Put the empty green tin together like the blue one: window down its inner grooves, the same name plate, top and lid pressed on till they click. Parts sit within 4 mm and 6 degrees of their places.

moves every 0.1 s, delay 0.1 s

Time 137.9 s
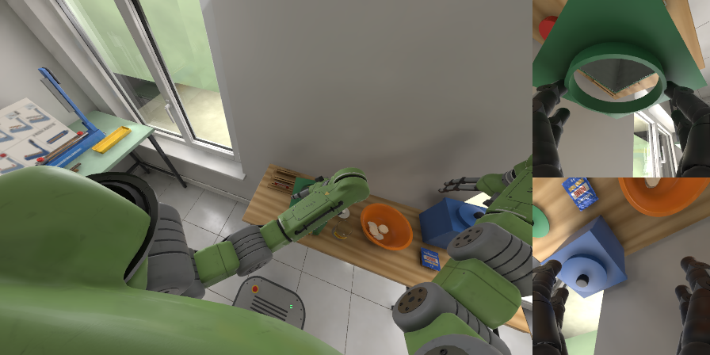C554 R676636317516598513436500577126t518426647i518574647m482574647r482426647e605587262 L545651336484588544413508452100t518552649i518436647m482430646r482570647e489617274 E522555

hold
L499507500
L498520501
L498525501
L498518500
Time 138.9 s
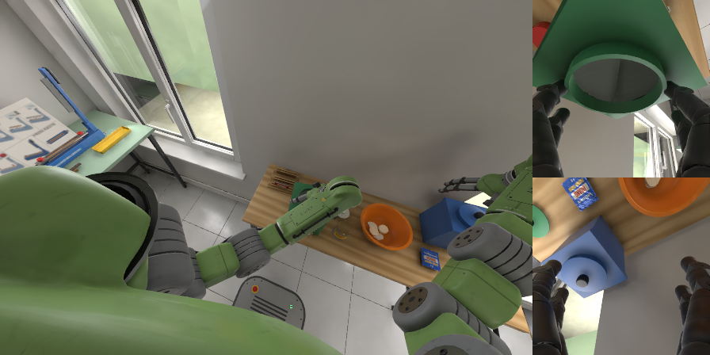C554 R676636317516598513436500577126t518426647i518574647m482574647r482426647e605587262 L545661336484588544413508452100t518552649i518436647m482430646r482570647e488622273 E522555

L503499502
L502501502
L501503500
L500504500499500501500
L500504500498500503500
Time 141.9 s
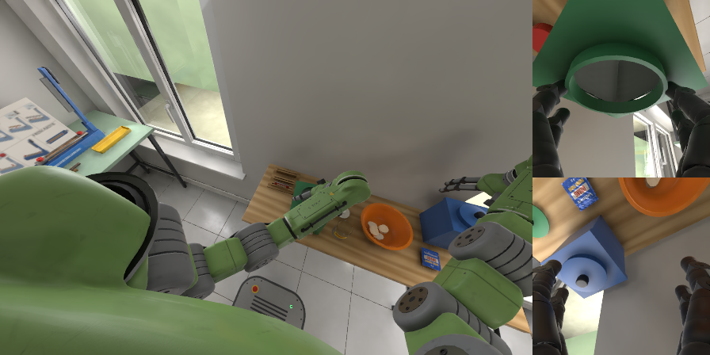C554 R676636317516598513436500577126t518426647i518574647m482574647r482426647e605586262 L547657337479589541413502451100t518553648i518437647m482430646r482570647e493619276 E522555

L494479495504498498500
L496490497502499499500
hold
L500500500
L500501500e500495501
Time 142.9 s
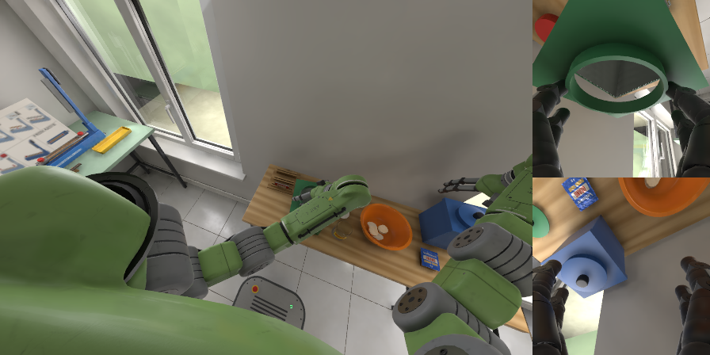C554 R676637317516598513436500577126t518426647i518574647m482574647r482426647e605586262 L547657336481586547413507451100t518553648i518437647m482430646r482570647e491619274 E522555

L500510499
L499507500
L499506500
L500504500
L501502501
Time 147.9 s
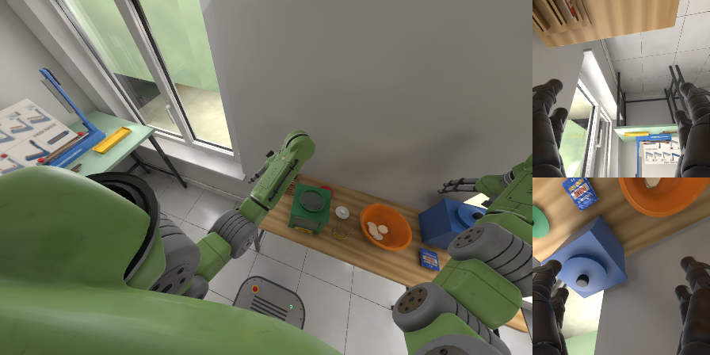C554 R676637317516598513436500577126t518426647i518574647m482574647r482426647e605586262 L497648361457586526447499415126t518573647i518428647m482427647r482574647e479615284 E522555

L447484523501486501500
L447483523501486501500
L447482523501486501500
L450483522500486500500
L457486518500488500500
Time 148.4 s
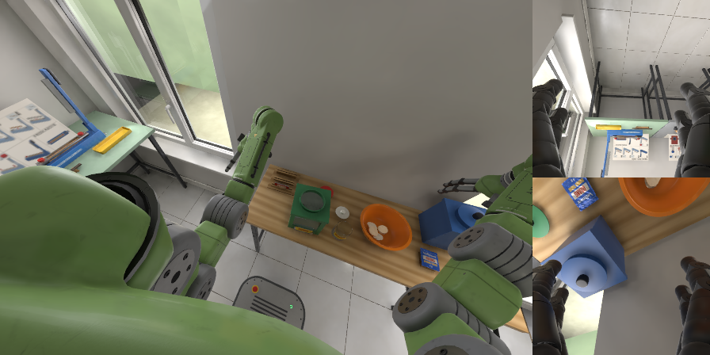C554 R677637317516598513436500577126t518426647i518574647m482574647r482426647e605586262 L470640373451586515470499405126t518573647i518428647m482427647r482574647e474610294 E522555

L467489514501491501500
L481493507501495501500
hold
hold
hold
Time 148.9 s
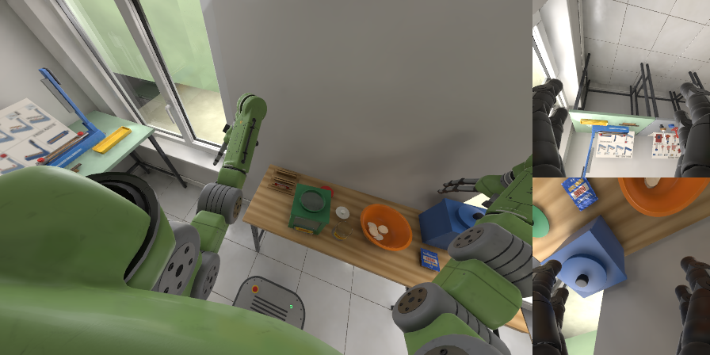C554 R677637317516598513436500577126t518426647i518574647m482574647r482426647e606586262 L459636377450586509481499402126t518573647i518428647m482427647r482574647e471605300 E522555

hold
hold
B499497500
B499488500
B500474500
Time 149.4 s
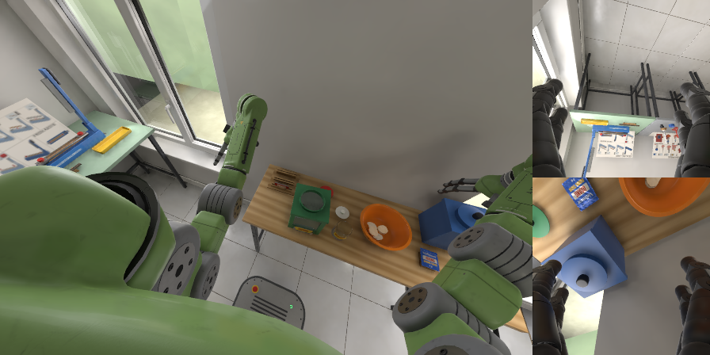C554 R677637317516598513436500577126t518426647i518574647m482574647r482426647e606586262 L460636377450586509481499402126t518573647i518428647m482427647r482574647e471605300 E522555

B500461499
B499452499
B499447499
B499446500
B499451500
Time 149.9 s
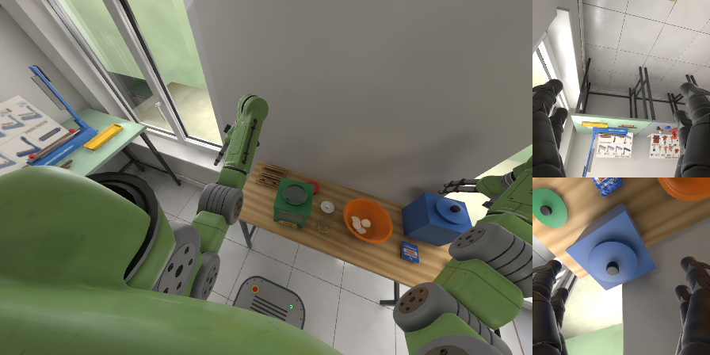C554 R677638317516598513436500577126t518426647i518574647m482574647r482426647e603586263 L460636377450586509480499402126t518573647i518428647m482427647r482574647e468605302 E522555

B500460500
B500472499
B500485500
hold
hold
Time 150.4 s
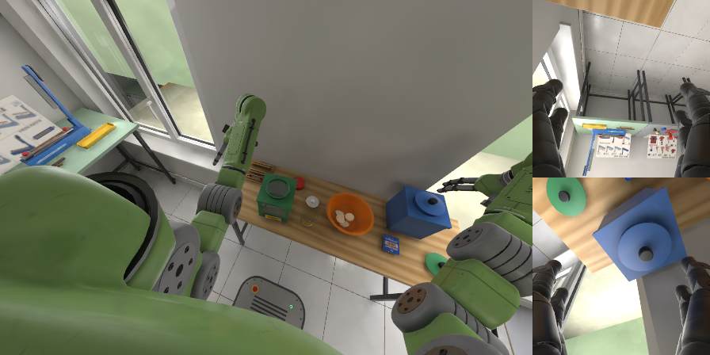C554 R675638318516598513436500577126t518426647i518574647m482574647r482426647e603586263 L458636378449586509481499402126t518573647i518428647m482427647r482574647e468606302 E522555

hold
hold
hold
hold
hold
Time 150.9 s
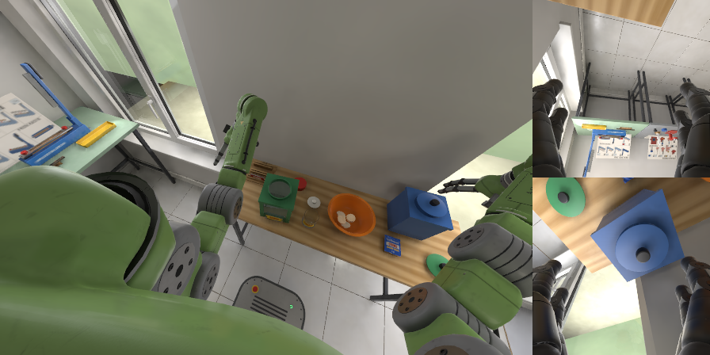C554 R677637317516598513436500577126t518426647i518574647m482574647r482426647e606586262 L459636377450586509480499402126t518573647i518428647m482427647r482574647e471606300 E522555

hold
hold
hold
E488500
E462500
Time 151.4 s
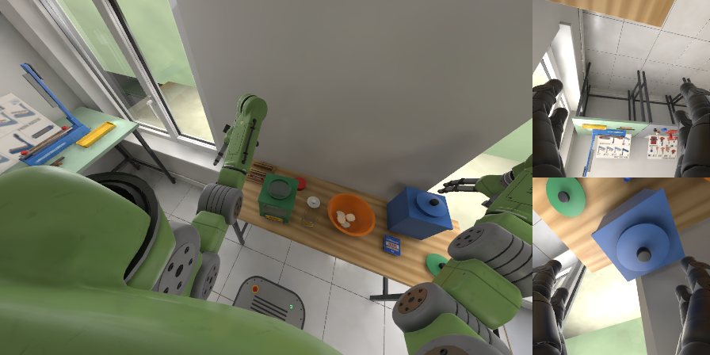C554 R677637317516598513436500577126t518426647i518574647m482574647r482426647e606586262 L459636377450586509481499402126t518573647i518428647m482427647r482574647e471606300 E522555

E427501
E396501
E379501
E380501
E399501
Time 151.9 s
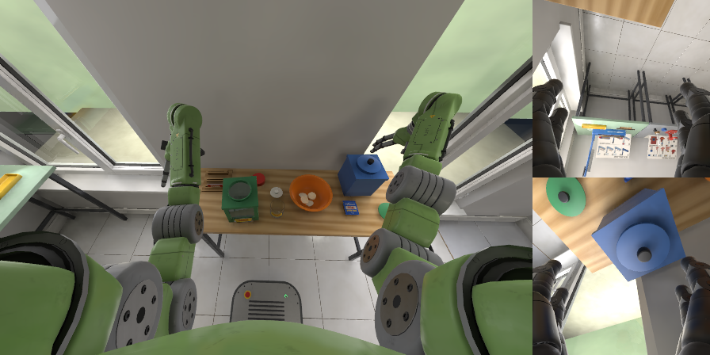C555 R624637382509598519410500544126t518426647i518574647m482574647r482426647e582586302 L402636347450586488523499403126t518573647i518428647m482427647r482574647e444605282 E498555

E434501
hold
hold
hold
hold
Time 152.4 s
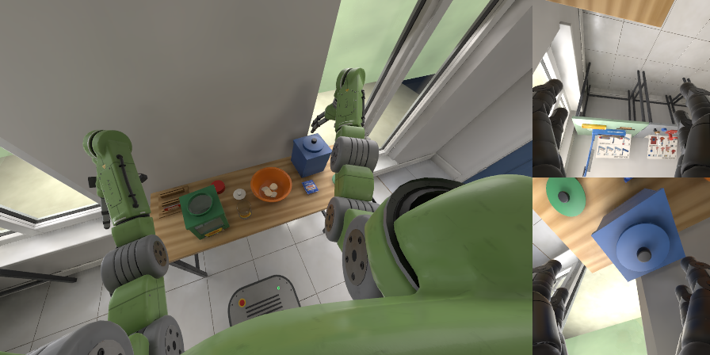C555 R575637411503598520401500516126t518426647i518574647m482574647r482426647e558586323 L372636314456586474550499413126t518573647i518428647m482427647r482574647e431605263 E481555

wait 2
R508507492502503499500t500502500i500498500m500498500r500502500
R516515485504507499500t500508500i500492500m500492500r500508500
R525525477506510498500t500512500i500488500m500488500r500512500
R530528473507512497500t500511500i500489500m500489500r500511500
R533533470508514497500t500508500i500489500m500489500r500511500
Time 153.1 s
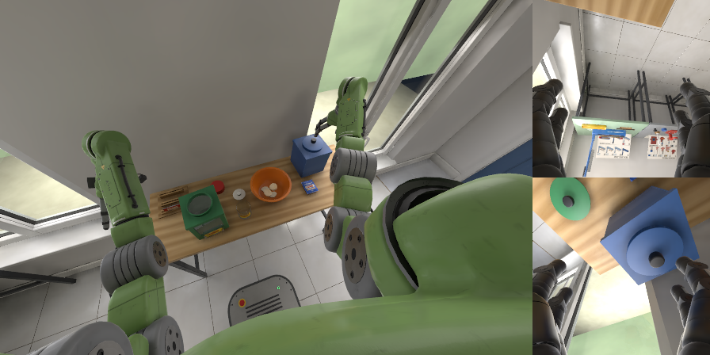C555 R581643407507597525403501524117t518434647i518566647m482566647r482434647e559594316 L371636313456586474550499413126t518573647i518428647m482427647r482574647e431605263 E481555

R532533472508514497500t500506500i500489500m500489500r500511500
R530537474508514497500t500505500i500489500m500489500r500511500
R528540476508514496500t500505500i500489500m500489500r500511500
R524544478508514496500t500507500i500489500m500489500r500511500
R520546481508514495500t500508500i500489500m500489500r500511500
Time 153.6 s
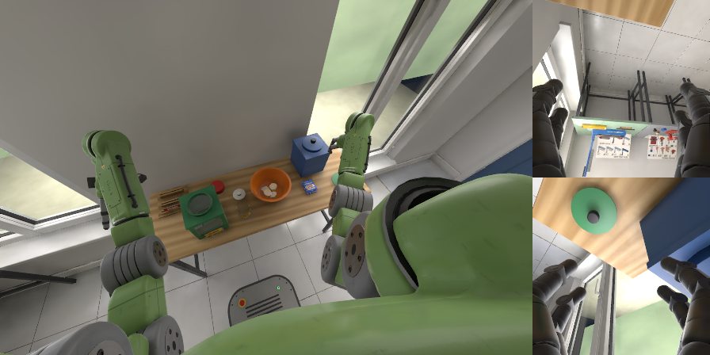C555 R597661394519592535412500547089t518445647i518550647m482550647r482450647e559613300 L371636314456586474550499413126t518573647i518428647m482427647r482574647e431605264 E481555

R517548484507514495500t500509500i500489500m500489500r500511500
R514547487507513495500t500509500i500488500m500488500r500512500
R510539490506511495500t500509500i500488500m500488500r500512500
R507530492505508496500t500508500i500495500m500495500r500505500
R504516495t500510500i500495500m500495500r500505500
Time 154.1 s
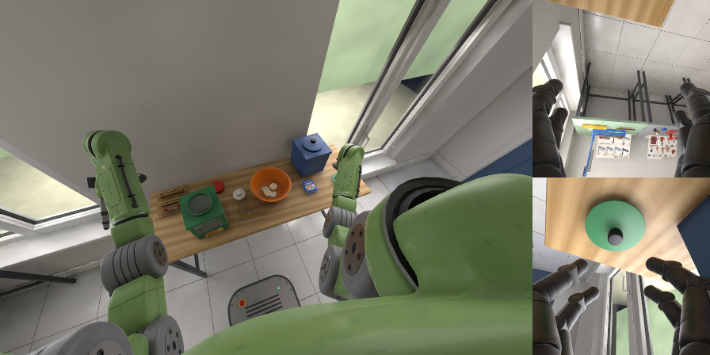C555 R606684387534585539425500566060t518458647i518533647m482533647r482467647e557626290 L371636314456586474550499413126t518573647i518428647m482427647r482574647e431605264 E481555

Rt500512500
Rt500509498i500484496m500484496r500516496
Rt500502499i500498499m500498499r500502499
Rt500505499i500495499m500495499r500505499
Rt500501501i500506502m500506502r500494502
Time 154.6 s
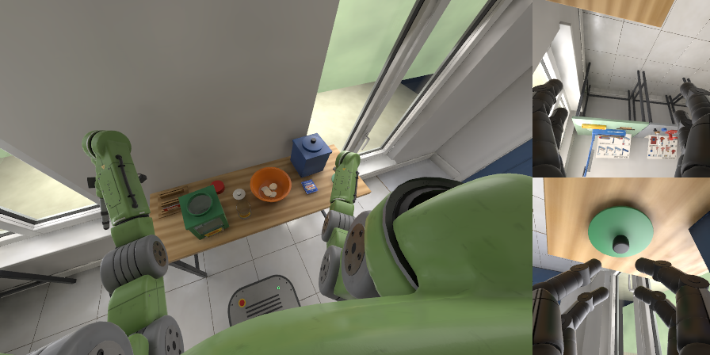C555 R607688386537584540427500569034t518471646i518522645m482522645r482478645e556628289 L371636314456586474550499413126t518573647i518428647m482427647r482574647e431605264 E481555

Rr500496501
R500498499i500504501m500504501
R500498498500501500500r500498500
hold
R500499499500500500500
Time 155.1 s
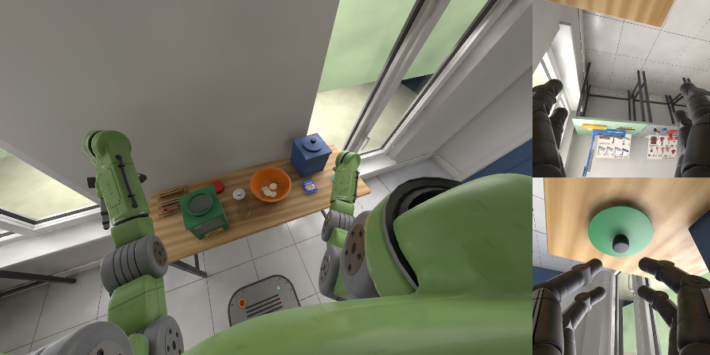C555 R607688385538584540427500569039t518472647i518527647m482527647r482473647e556628289 L371636314456586474550499413126t518573647i518428647m482427647r482574647e431605264 E481555

hold
R502506502
R507517506
R511526510
R512529512
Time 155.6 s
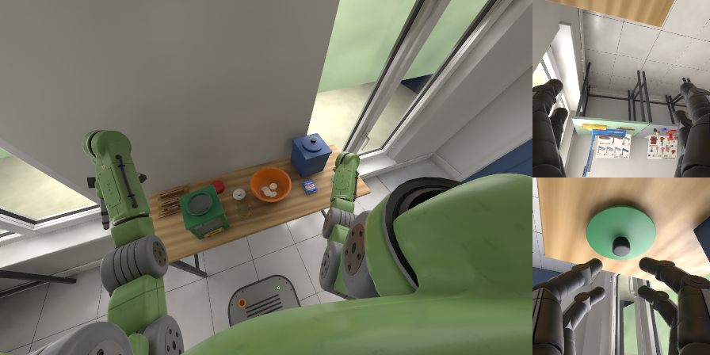C555 R609693388538584539428500569040t518472647i518528647m482528647r482472647e557628291 L371636314456586474550499413126t518573647i518428647m482427647r482574647e431605264 E481555

R510528511
R509524509
R506516505
R502507501
hold
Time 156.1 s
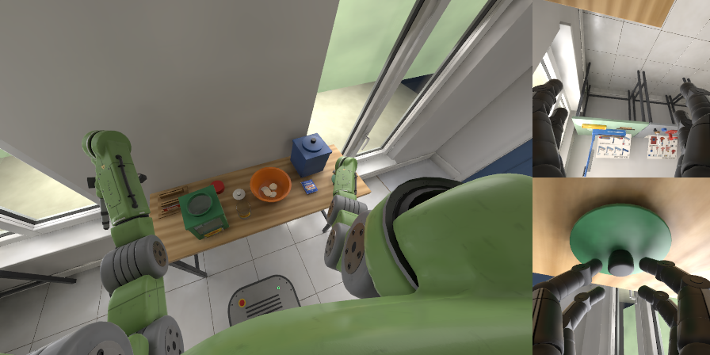C555 R613705392538584539428500569040t518472647i518528647m482528647r482472647e562626300 L371636314456586474550499413126t518573647i518428647m482427647r482574647e431605263 E481555

hold
hold
R500499499t500505500i500495500m500494500r500505500
hold
Rt500505500i500494500r500505500
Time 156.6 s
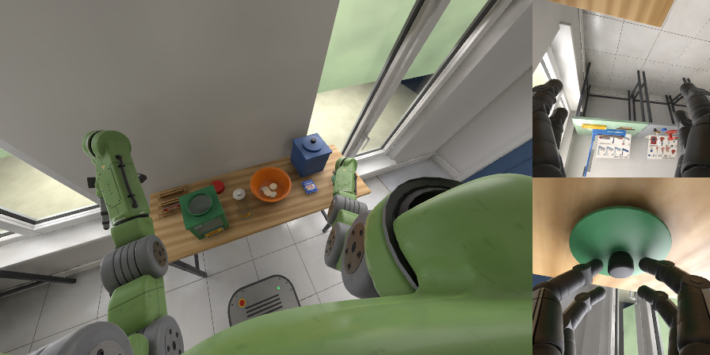C555 R613705392538584539427500569036t518474647i518527647m482526647r482474647e562626300 L371636314456586474550499413126t518573647i518428647m482427647r482574647e431605264 E481555

Rt500505500i500494500m500494500r500505500
Rt500505500i500494500m500494500r500505500
R500500499t500501500i500494500m500494500r500505500
R500500499i500493499m500494499r500505500
Ri500493499m500494500r500505500
